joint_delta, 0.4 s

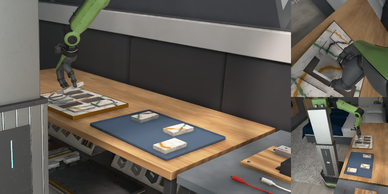R joints -64 63 108 -30 58, 134 -446 98, -29 -19 -94, 96 -4 -29, 49, tips 15 14 125, 23 79 125, 6 79 125, -11 43 56. Torso joints 903. Base. Camera -1215 581 518, 64 -72 -26, -73 -68 5

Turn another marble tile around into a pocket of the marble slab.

R499495476549505485t504544486i498477495m499478493r500500500 B500500500
